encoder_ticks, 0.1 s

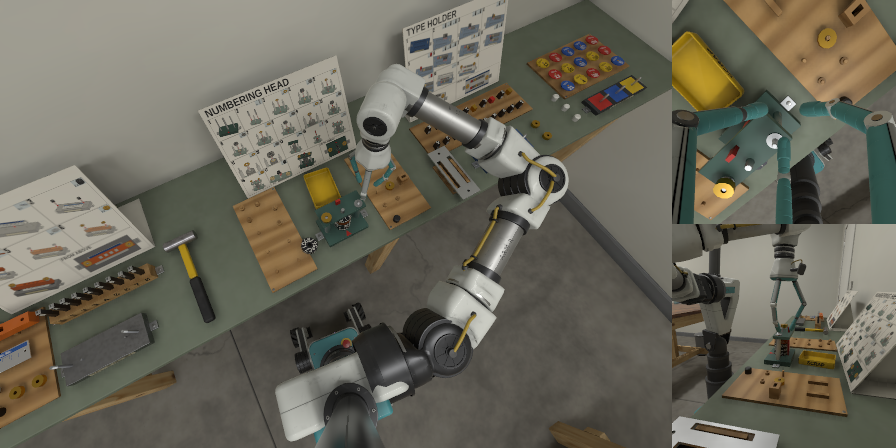R joints 117 59 -87 104 -76 106 24, 478 -247 148, 0 -1 -100, -91 -41 0, 40, tips 0 -27 200, 23 13 199, -23 13 200. Torso joints 251. Camera 142 -29 868, 34 -12 -93, -35 -94 0
3377,2716,1057,3235,1185,3259,2320,40,0,-27,200,23,13,199,-23,13,200,251

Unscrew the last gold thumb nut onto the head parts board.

3397,2674,1033,3264,1214,3228,2782,40,0,-27,200,23,13,199,-23,13,200,252
